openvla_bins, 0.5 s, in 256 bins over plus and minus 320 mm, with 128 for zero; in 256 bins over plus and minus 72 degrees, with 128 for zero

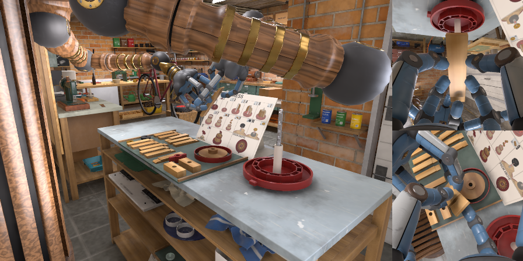R 91 -158 1005, -28 58 76, 72 65 -23, 26, tips 0 -23 179, 142 0 161, 0 23 179, -146 0 157. L 51 -114 1046, 72 65 -24, 3 32 95, 40, tips 0 31 177, 29 -4 176, 3 -29 176, -28 3 177. Base. Camera 439, -2 -96 -27

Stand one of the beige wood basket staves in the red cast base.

126 131 130 128 128 128 18 128 131 128 128 128 128 128 126 128 129 128 128 128 128 128 128 128 128 32 128 128 128 128 128 128 128 128 128 128 128 128 128 128 128
